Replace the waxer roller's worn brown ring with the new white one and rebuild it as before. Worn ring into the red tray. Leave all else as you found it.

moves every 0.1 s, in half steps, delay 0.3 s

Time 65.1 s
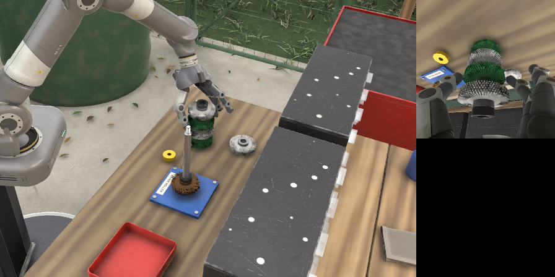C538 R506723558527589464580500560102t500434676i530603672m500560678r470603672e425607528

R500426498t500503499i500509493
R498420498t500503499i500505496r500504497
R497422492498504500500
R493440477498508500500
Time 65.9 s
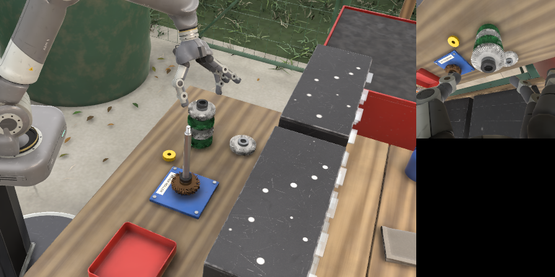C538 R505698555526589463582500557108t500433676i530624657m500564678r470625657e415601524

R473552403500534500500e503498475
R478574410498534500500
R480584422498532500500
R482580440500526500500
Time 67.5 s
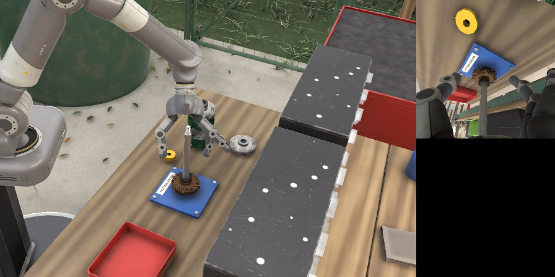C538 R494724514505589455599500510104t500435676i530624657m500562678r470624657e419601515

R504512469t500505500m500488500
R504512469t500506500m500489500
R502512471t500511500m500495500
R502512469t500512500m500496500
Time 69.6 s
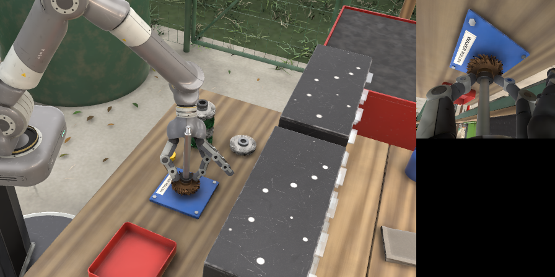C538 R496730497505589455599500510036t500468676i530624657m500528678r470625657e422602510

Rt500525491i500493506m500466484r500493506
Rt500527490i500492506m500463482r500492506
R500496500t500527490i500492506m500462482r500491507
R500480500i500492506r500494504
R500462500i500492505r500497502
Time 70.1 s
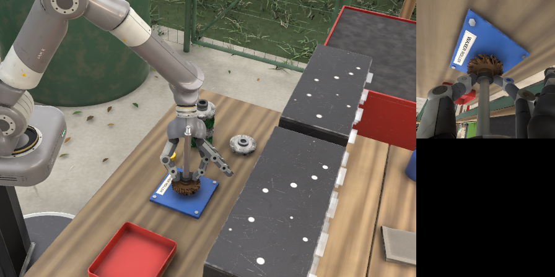C538 R496730497505589455599500510031t500470675i530620661m500525677r470620661e422602510

R500444500i500492505
R500432502i500492505r500502499
R500426502i500492505
R500424500i500492504
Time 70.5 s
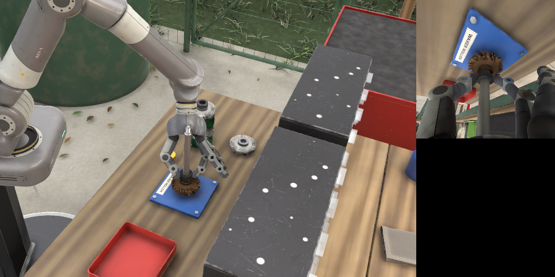C538 R496726496505589455599500510031t500471675i530610668m500525677r470606671e419601510

R500426500i500493503
R500426502
R500426502i500497502
R502426502
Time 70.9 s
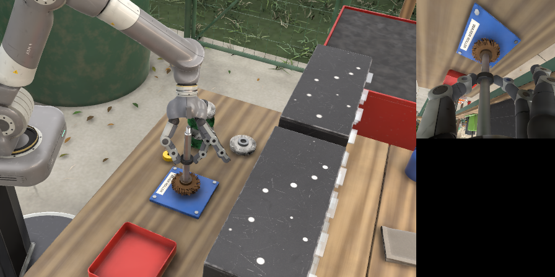C538 R496710496505589455599500510031t500471675i530600674m500525677r470608671e410597509

R500426500
R500426502
R502430504
R507438507
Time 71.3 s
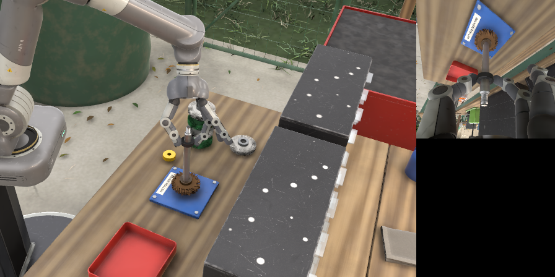C538 R496694497505589455599500510031t500471675i530596676m500525677r470608670e403594509

R516460516500496502500
R526484529500494500500
R540510547498492500500
R552528562498490500500
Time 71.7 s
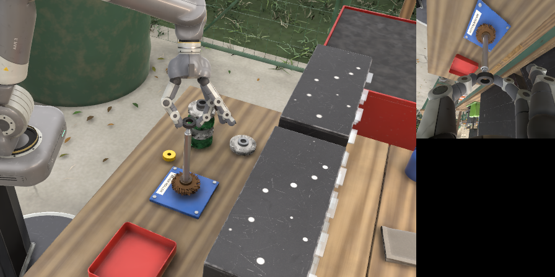C538 R496679498505589455599500510031t500471675i530595677m500525677r470608670e399593508

R562544573500486500500
R566554578500484500500
R565562580500484500500
R564570578500484498500
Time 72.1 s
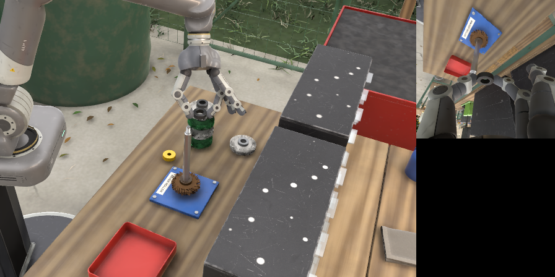C538 R505679507507589455599500517031t500471675i530595677m500525677r470608670e407596511

R564574574502482498500e568546524
R560578573502482498500
R557584567502484498500
R555588566502482498500
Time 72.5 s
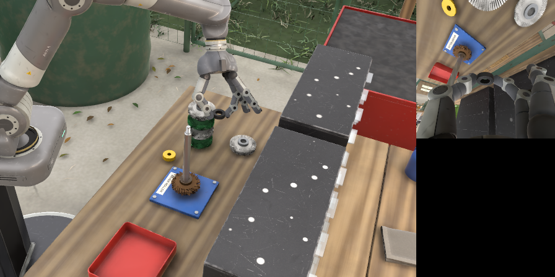C538 R519693525512589456596501528031t500471675i530595677m500525677r470608670e423604518

R552590560500482498500
R548588556500484498500
R543578551502486498500
R533564540502488498500
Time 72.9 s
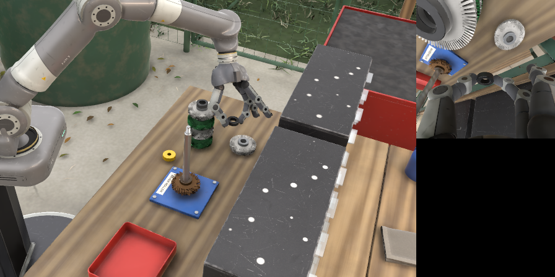C538 R532711540517589458592501540031t500471675i530595677m500525677r470608670e438617525

R523544525502492498500
R514526516502494498500
R507510507
R502502502
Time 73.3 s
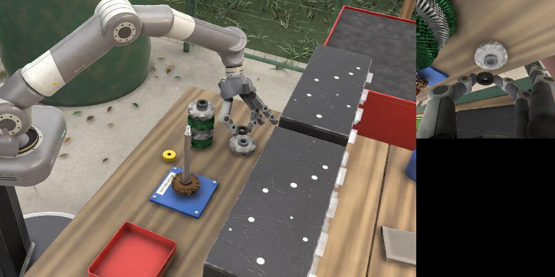C538 R541728551521589460587501549031t500471675i530595677m500525677r470608670e447630532

R500500500
hold
R500500500
R500510498
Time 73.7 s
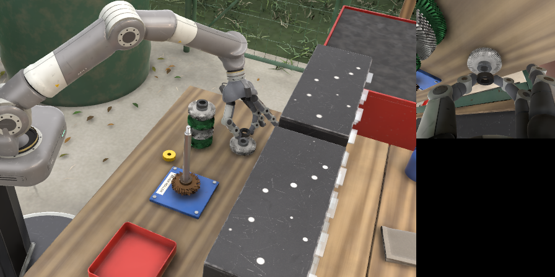C538 R543732553523589461586500551031t500471675i530595677m500525677r470608670e449633533

R498520496
R498522496
R498518498
R500516500
R500514500
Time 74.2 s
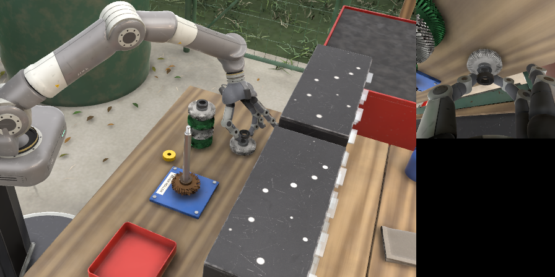C538 R543734553523589461586500551031t500471675i530595677m500525677r470608670e449633533

R500508500
hold
hold
R500498500t500514496m500480493
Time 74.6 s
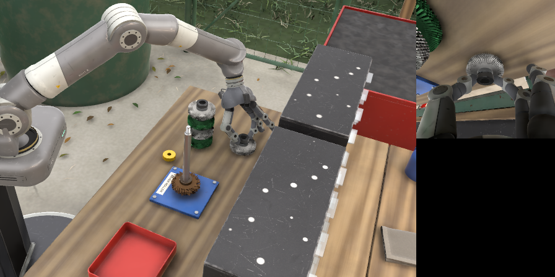C538 R543738553523589461586500551031t500471675i530595677m500525677r470608670e450634533

Rt500501500m500499500
R500498500t500498500m500501500
Rt500497500m500502500
Rt500496500m500502500
Rt500492500i500508496m500508500r500505497
Rt500485500i500517491m500517500r500508494
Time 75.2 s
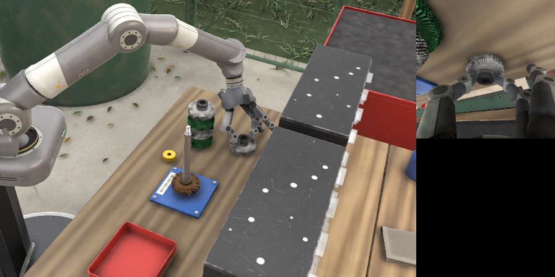C538 R543738553523589461586500551035t500469676i530595677m500527678r470608670e450634533

R500496500t500478500i500521487m500523500
R500482500t500474500i500518487m500526500r500512490
R500464500t500479500m500521500
R500440500i500508493r500510492
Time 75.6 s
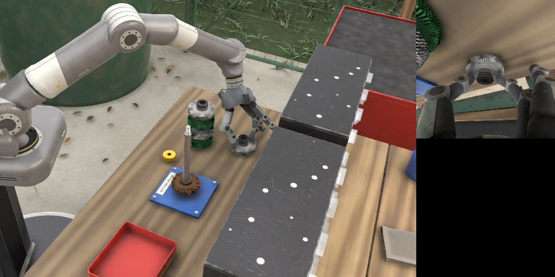C538 R543738553523589461586500551051t500461676i530603673m500536678r470611668e450634533

R498424498i500508493r500509492e484472488
R489418489500502500500r500505496
R477426477500506502500r500504496
R459442463500510502500r500502498
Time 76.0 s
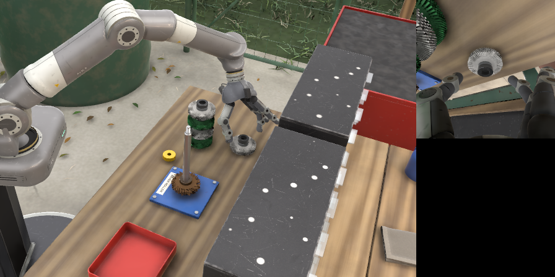C538 R543730553523589461586500551103t500436676i530617664m500562678r470619662e448631533

R443458449498512500500i500505496
R429466436498514500500
R418468430500518502500i500503497
R414478424500520502500
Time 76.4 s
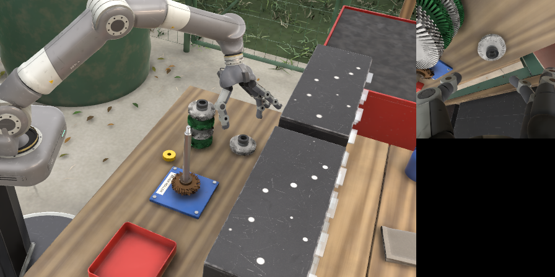C538 R538714548522589460588500548106t500434676i530621661m500564678r470624657e442621528

R413490422500520502500
R416514424500522502500
R420536428498524502500
R429560436498522502500
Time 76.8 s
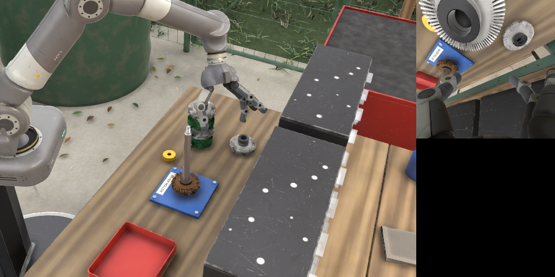C538 R521708533517589458593499537106t500434676i530624657m500564678r470624657e428607520

R441576445500520502500
R456578453500516502500
R469572462500512500500
R483554462500508500500
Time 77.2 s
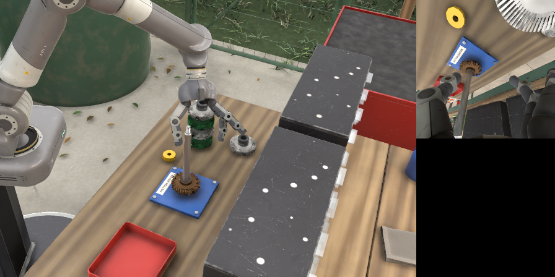C538 R503715518510589456598499521107t500434676i530624657m500564678r470624657e419601515

R492538457
R500526454500502500500
R502520453e511506478
R503516461e510504481
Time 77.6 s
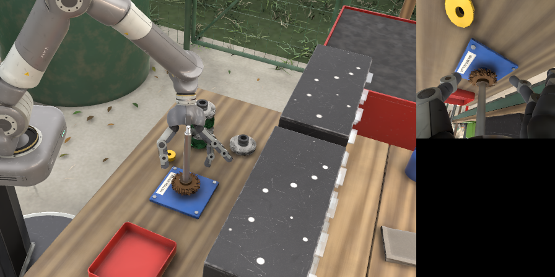C538 R496730508505589455599500511107t500434676i530624657m500564678r470624657e422603514

R502512471
R502504488
R499500496
hold
